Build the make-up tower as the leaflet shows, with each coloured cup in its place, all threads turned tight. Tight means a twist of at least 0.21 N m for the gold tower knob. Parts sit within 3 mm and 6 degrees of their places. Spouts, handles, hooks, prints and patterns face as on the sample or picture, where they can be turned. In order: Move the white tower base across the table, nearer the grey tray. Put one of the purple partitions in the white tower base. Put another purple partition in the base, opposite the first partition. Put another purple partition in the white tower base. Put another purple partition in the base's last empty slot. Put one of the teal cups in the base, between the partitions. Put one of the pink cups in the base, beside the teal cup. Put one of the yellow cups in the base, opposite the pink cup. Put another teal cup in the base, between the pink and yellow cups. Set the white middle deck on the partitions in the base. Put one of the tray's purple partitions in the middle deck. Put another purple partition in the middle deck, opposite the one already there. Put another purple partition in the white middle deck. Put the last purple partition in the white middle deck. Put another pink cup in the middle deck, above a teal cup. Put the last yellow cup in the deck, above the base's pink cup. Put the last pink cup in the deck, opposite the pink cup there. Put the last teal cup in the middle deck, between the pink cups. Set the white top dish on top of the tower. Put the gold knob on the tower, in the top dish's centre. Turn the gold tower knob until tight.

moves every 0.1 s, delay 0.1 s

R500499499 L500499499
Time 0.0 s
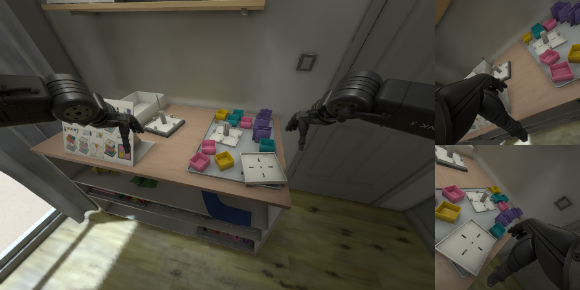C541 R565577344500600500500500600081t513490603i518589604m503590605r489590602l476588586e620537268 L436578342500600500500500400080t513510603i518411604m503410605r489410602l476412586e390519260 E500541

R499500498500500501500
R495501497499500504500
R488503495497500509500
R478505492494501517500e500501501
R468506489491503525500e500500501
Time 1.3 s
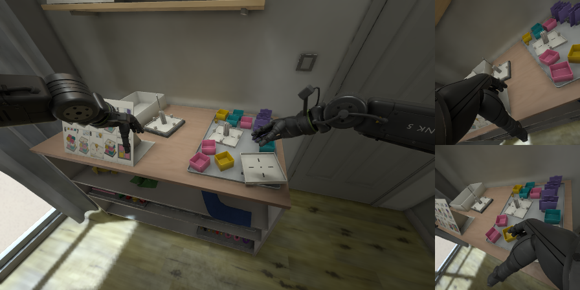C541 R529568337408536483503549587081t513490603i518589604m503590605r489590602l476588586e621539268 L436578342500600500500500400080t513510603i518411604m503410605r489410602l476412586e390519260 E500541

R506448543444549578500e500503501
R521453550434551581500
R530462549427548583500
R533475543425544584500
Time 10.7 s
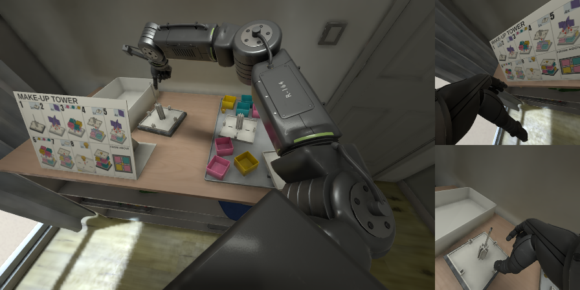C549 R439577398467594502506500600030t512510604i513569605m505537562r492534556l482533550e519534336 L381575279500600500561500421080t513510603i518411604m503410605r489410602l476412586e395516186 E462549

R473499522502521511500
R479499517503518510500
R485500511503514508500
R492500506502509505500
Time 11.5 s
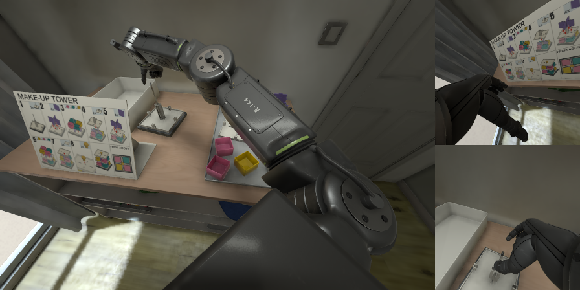C549 R429577406457589514530500595030t512510604i513569605m505537562r492534555l482533550e502541330 L381575279500600500561500421080t513510603i518411604m503410605r489410602l476412586e396516186 E462549

hold
hold
hold
R503499499
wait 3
R502510499501500502500
R502521499501500503500
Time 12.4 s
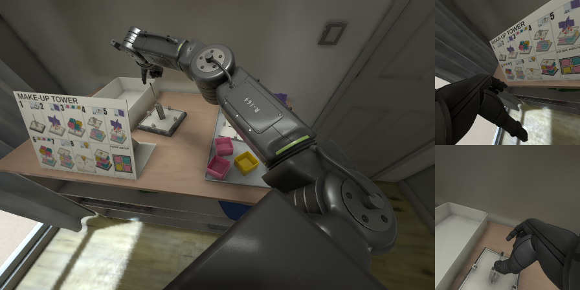C549 R429577406457589514530500595030t512510604i513569605m505537562r492534555l482533550e503541331 L381575279500600500561500421080t513510603i518411604m503410605r489410602l476412586e395516186 E462549

R502534499501500504500
R502541499501500505500
R503546499501500505500e508516507
R503548499502500505500
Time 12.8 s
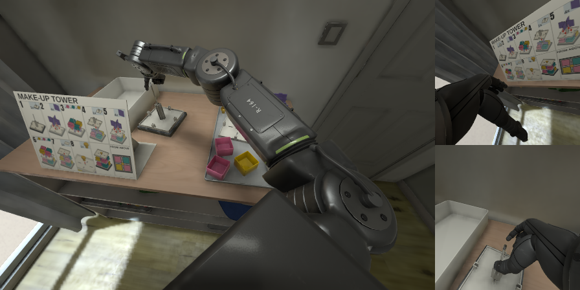C549 R429587406453587515530500595030t512510604i513569605m505537562r492534555l482533550e506545334 L381575279500600500561500421080t513510603i518411604m503410605r489410602l476412586e395516186 E462549

R503546499502500505500
R502544499501500505500
R502538499
R501531499
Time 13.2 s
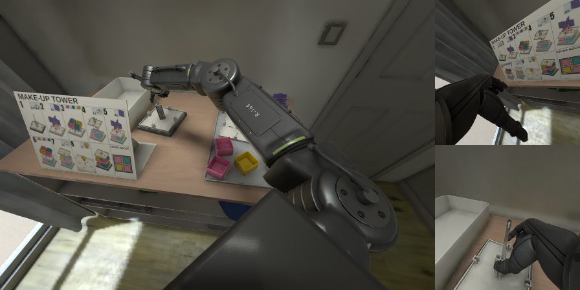C549 R430602406449584516530500595030t512510604i513569605m505537562r492534555l482533550e507551335 L381575279500600500561500421080t513510603i518411604m503410605r489410602l476412586e395516186 E462549

R502524498
R501519498
R502513498
hold
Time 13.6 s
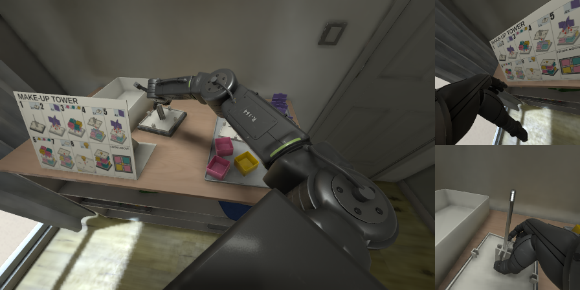C549 R430611406448584516530500595030t512510604i513569605m505537562r492534555l482533550e507556335 L381575279500600500561500421080t513510603i518411604m503410605r489410602l476412586e395516186 E462549

hold
hold
hold
Rt500505500i500495500
R501500499
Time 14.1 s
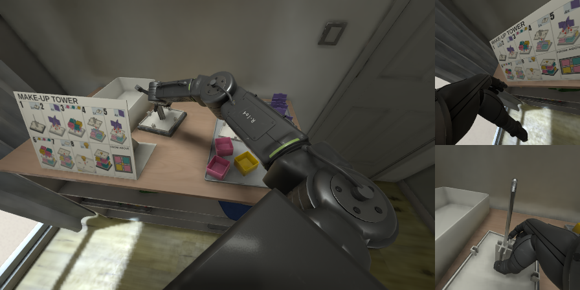C549 R430612406448584516530500595029t512511604i513568605m505537562r492534555l482533550e507556335 L381575279500600500561500421080t513510603i518411604m503410605r489410602l476412586e395516186 E462549

Rt500505500i500495500
R501501499t500504500i500495500
R502500499t500504500i500495500
Rt500504500
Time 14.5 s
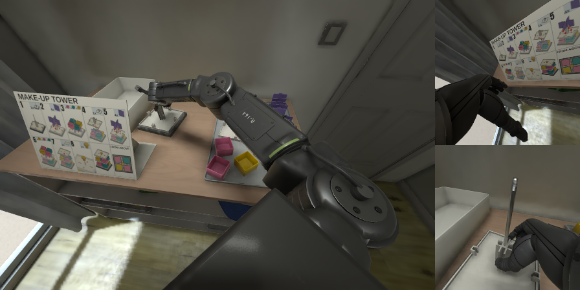C549 R429612406448584516530500595020t512516605i513561605m505537562r492534555l482533550e506556335 L381575279500600500561500421080t513510603i518411604m503410605r489410602l476412586e395516186 E462549

Rt500504500i500495500
Rt500504500i499500500
Rt501508498i501492498l500500499
R501497499t502523493i503477492m500500498r500500498l500500498
R501490499t504536484i506464483m500500497l501500498
R502480499t503530489i505471488r500500497l501500498
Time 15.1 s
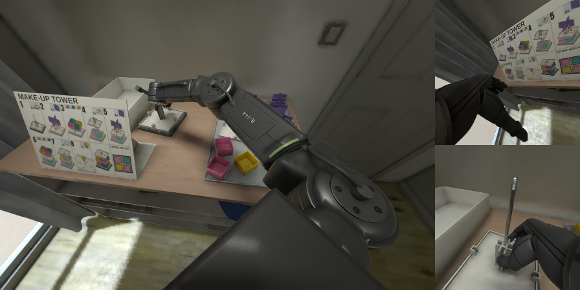C549 R430612406448584516530500595015t512520604i512557605m506537561r492534554l482533549e507556335 L381575279500600500561500421080t513510603i518411604m503410605r489410602l476412586e395516186 E462549

R507472496t503523492i504478492m500500497l501501498e510479503
R516466491501499500500t504528489i505474489m500500497r500500498e522471508
R534464481501497500500t504532486i505470486r500500498l500500498e546467516
R550473472500495499500t504531484i506470483m500500497r500500498l500500498
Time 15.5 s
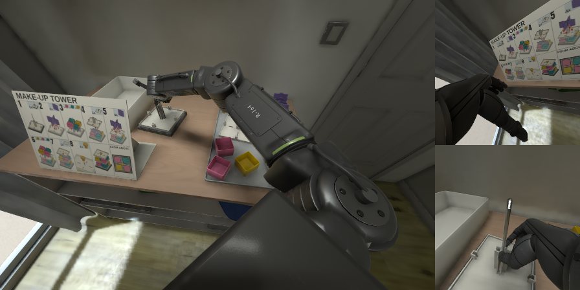C549 R434603404448584517530500595000t514536599i515543600m506537557r492534552l483533547e514547337 L382575279500600500561500421080t513510603i518411604m503410605r489410602l476412586e396516185 E462549

R558486469499493498500t504525485i506475484r500500498
R560493467498491498500t505528482i506472480m500500498r500500498l500500498
R551496468498491498500t501492505i498508505m500500507r500500505l500499505
R533497477498493499500t503494505i498508505
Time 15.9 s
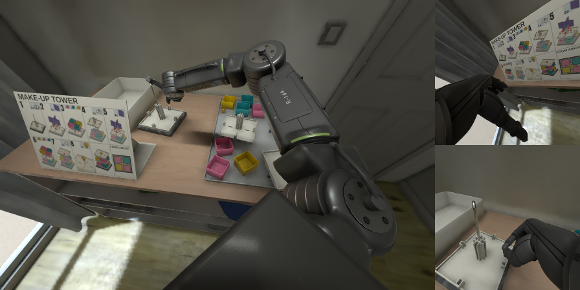C549 R451599394448585512522500598000t509543597i516534598m506537556r492533550l482533545e537541341 L381575279500600500561500421080t513510603i518411604m503410605r489410602l476412586e395516186 E462549

Rt504491507i497513508
R506500494t505496504i498506504
Rt505500502i500500501
Ri501496500
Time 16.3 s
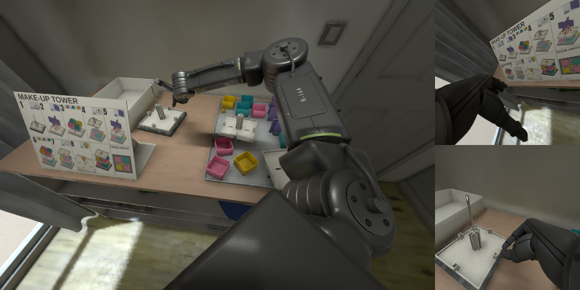C549 R454598391448585509518501598000t512534604i514546606m506537562r492534555l482532550e543540341 L381575279500600500561500421080t513510603i518411604m503410605r489410602l476412586e395516186 E462549

Rt502508497i502489496l500501499
R501499499t503523489i505476488m500500498r500500499l501500499
R499501500t502516492i503483491l500500499
R496504503500501500500t501497499i500503499m500500499
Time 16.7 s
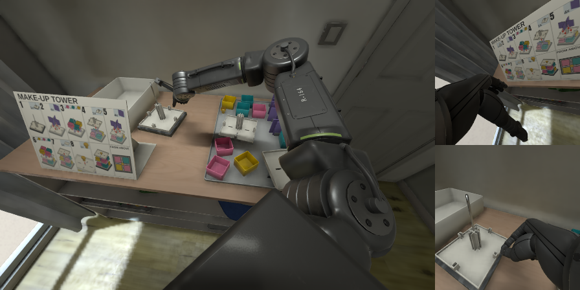C549 R454599391448585509518501598000t511536604i514542605m506537561r492534555l482533549e542540341 L381575279500600500561500421080t513510603i518411604m503410605r489410602l476412586e395516186 E462549

R494507505t502477501i499523501m500500501r500500501
R492508506501502501500t502473501i499527501l500500501
R492509506501502501500i499523501
R492509506
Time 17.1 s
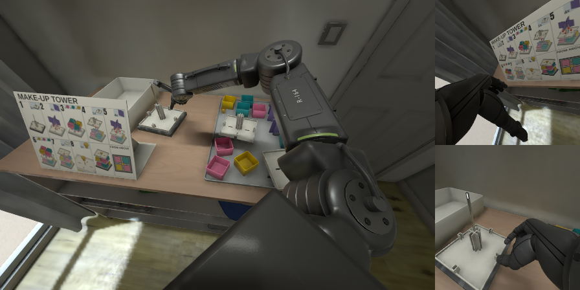C549 R452601393448585510520501598026t513513605i513566606m506537562r492534555l482532550e539542342 L381575279500600500561500421080t513510603i518411604m503410605r489410602l476412586e395516186 E462549

R492509506500502500500t500496500
R492509506500502500500t500499500
R492509507t500501500i500499500
R492508506501502501500
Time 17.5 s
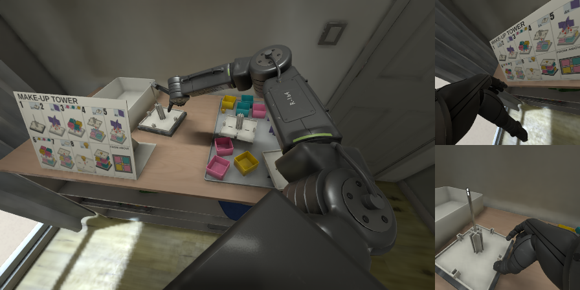C549 R449604395448585511522501598032t513509605i513569606m506537562r492534556l482533550e535545342 L381575279500600500561500421080t513510603i518411604m503410605r489410602l476412586e395516186 E462549

R492508506501502501500
R492508506501502501500
R492509506500502501500
R492509506500502501500
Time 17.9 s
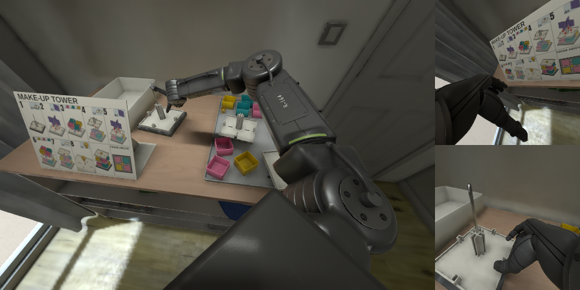C549 R446607398448584513524500597030t513510605i513569606m506537562r492534556l482533550e531547342 L381575279500600500561500421080t513510603i518411604m503410605r489410602l476412586e395516186 E462549

R492509507500502500500
R492509507501502500500
R492509506501502500500
R492508506501502501500e482507497
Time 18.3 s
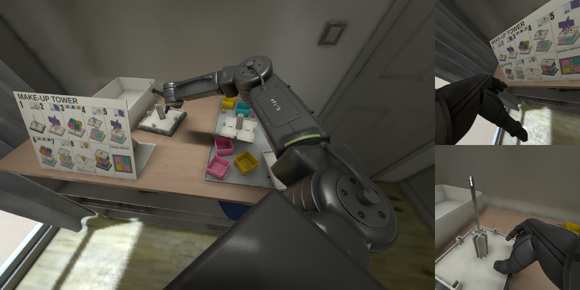C549 R443611400448584514526500597030t513510605i513569606m506537562r492534556l482533550e526550341 L381575279500600500561500421080t513510603i518411604m503410605r489410602l476412586e395516186 E462549

R492508506500502501500
R491508506500502501500
R490507505
R490507505
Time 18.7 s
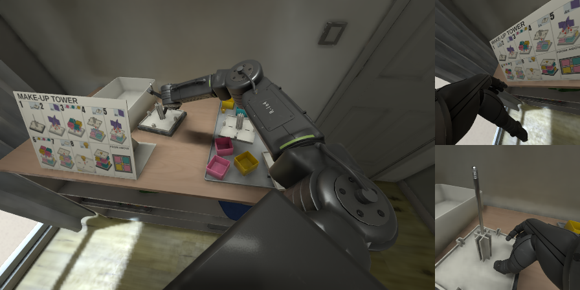C549 R440613403448584515528500596030t513510605i513569606m506537562r492534556l482533550e521552340 L381575279500600500561500421080t513510603i518411604m503410605r489410602l476412586e395516186 E462549

R489506504
R489505504
R488505503
R488505503
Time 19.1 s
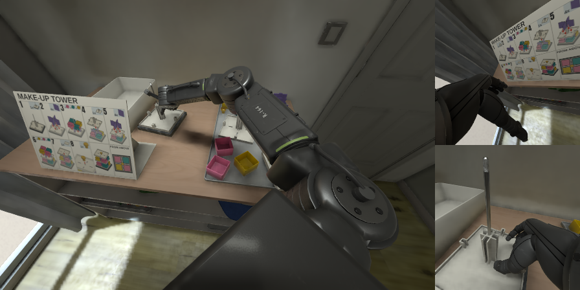C549 R436615404448584515528500596030t513510605i513569606m506537562r492534556l482533550e516555339 L381575279500600500561500421080t513510603i518411604m503410605r489410602l476412586e395516186 E462549

R488505503
R488505503
R488504503
R488504503
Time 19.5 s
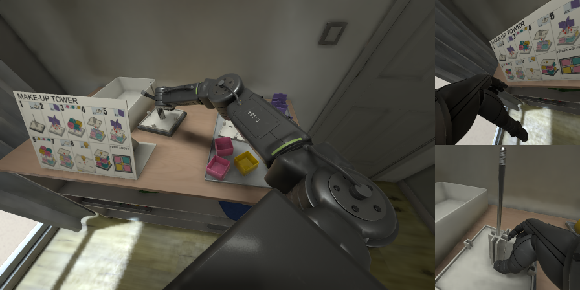C549 R432617405448584515528501596030t513510605i513569606m506537562r492534556l482533550e510559336 L381575279500600500561500421080t513510603i518411604m503410605r489410602l476412586e395516186 E462549

R492503502501501500500
hold
hold
hold
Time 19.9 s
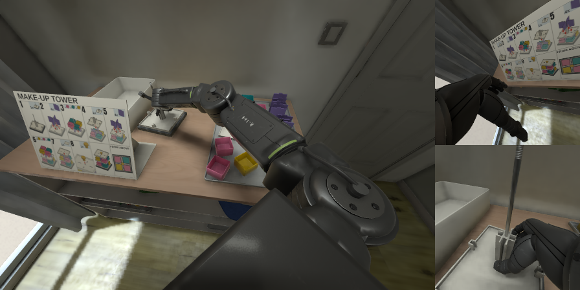C549 R430618406448584516529500596030t513510605i513569606m506537562r492534556l482533550e506561335 L381575279500600500561500421080t513510603i518411604m503410605r489410602l476412586e395516186 E462549

Rm499500501
hold
Rt500504500i500496500
R501500499t500505500m500500501
Ri500495500
Rt500504500i500494500
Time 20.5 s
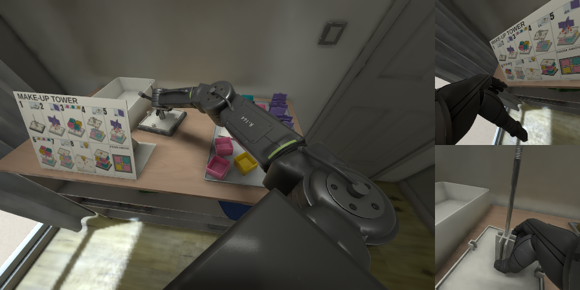C549 R430618406448584516529500596025t513513605i513565606m505537562r492534556l482533550e506562335 L381575279500600500561500421080t513510603i518411604m503410605r489410602l476412586e395516186 E462549

Rt500504500i500494500
Rt500504500i500494500
Rt500504500i500494500
Rt500501500i500498500
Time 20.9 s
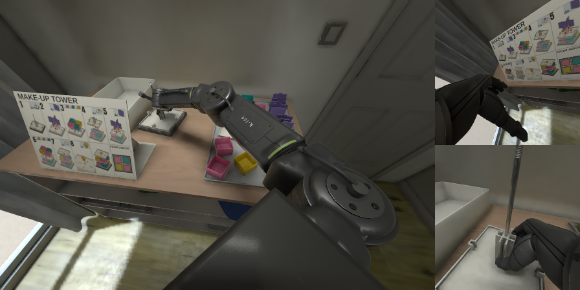C549 R430618406448584516529500596018t513517605i513559606m505537562r492534556l482533550e506562335 L381575279500600500561500421080t513510603i518411604m503410605r489410602l476412586e395516186 E462549

Rt501513497i501486496m500500499r500500499l500500499
Rt503531489i505469486m500500498r500500498l501500498
Rt505544477i508458473m500500497r500500497
Rt506544476i509459473l501500498
R500498499i509460474m500500497r500500498l501500498
R501496499r500500498
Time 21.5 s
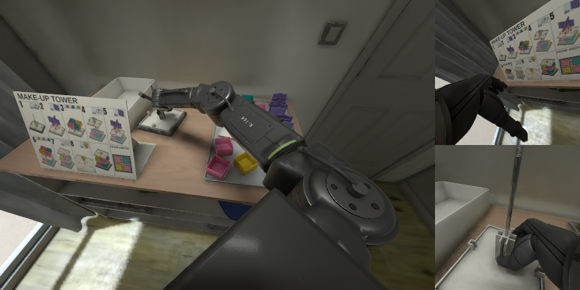C549 R430619406448584516529500596013t513521604i513556604m505537559r492534553l483533548e506562335 L381575279500600500561500421080t513510603i518411604m503410605r489410602l476412586e395516186 E462549

R501494500m500500497r500500498l500500498
R501492500r500500498l500500498
R501490500
R502489500t506540477m500500498r500500498l500500498
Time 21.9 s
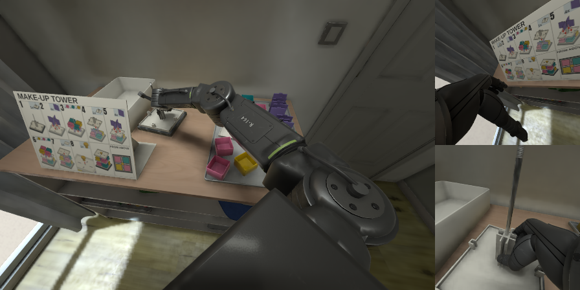C549 R430618406448584516529500596013t512522604i512557604m505537556r492533551l483533546e506561334 L381575279500600500561500421080t513510603i518411604m503410605r489410602l476412586e396516185 E462549

R502487499
R503485498
R503484497t507540477m500501498r500501499l500501499
hold
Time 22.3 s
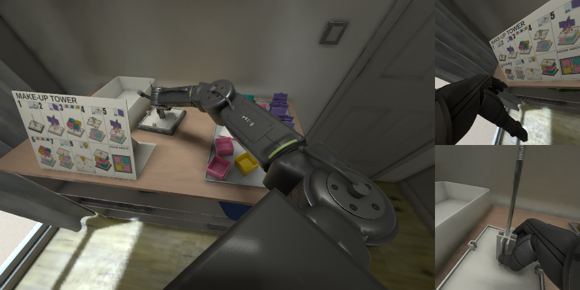C549 R430617405448584516529500596012t509523603i512558605m505537554r492533549l482533544e507560334 L382575278500600500561499421080t513510603i518411604m503410605r489410602l476412586e396516184 E462549

R504484497
R504487497r499501499l500501499
hold
hold
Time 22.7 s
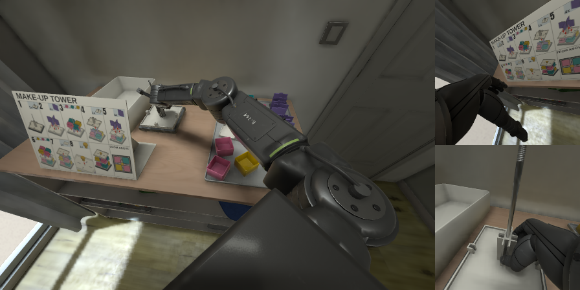C549 R430615406448584516529500596012t507523603i512558605m505538553r492535548l482534543e508559334 L382575278500600500561500421080t513510603i518411604m503410605r489410602l476412586e396516184 E462549

R513492496500500500500
R522491494r500501499l500501500e521487509
R533491493499499500500e534482513
R539492491498499500500e538483514
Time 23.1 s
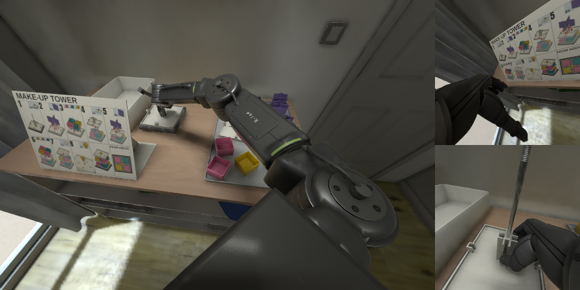C549 R433614405448584515529500596013t508523603i512558605m505538553r491535547l482535543e514556337 L382575278500600500561499421080t513510603i518411604m503410605r489410602l476412586e396516184 E462549

R542492491e542484512
R542492491498500500500e540486510
R541492491498500500500
R541492490498499500500
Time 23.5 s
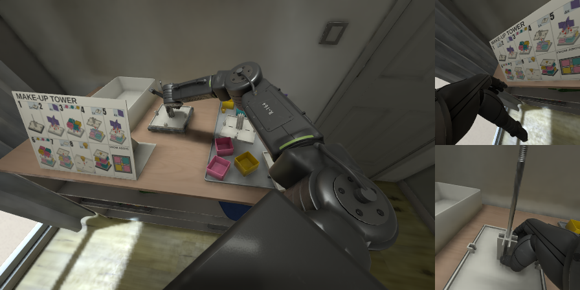C549 R445614403448584513528502596012t507523603i512558605m505538553r491536547l482535543e527551340 L381575278500600500561500421080t513510603i518411604m503410605r489410602l476412586e396516184 E462549

R540492488498499500500
R539492485498499500500
R535492480
R531492475498500500500e534492499
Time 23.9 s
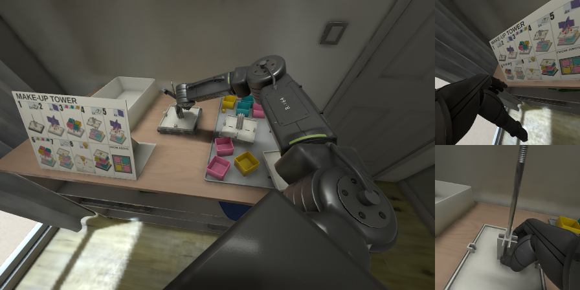C549 R457614400447584511528505596012t507523603i512558605m505538553r491536547l482535543e541549342 L381575278500600500561500421080t513510603i518411604m503410605r489410602l476412586e396516184 E462549

R525493469e527495499
R519493465e524501499
R512494463499499500500
R507494462
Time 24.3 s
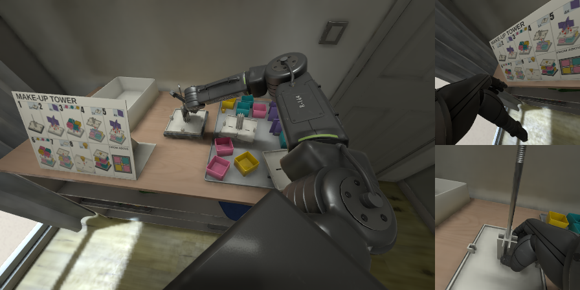C549 R465613391447585510528506596012t506523603i512558605m505538553r491536547l482535543e550548341 L381575279500600500561500421080t513510603i518411604m503410605r489410602l476412586e396516184 E462549

R503494461
R500494461
R498495460
R497495460
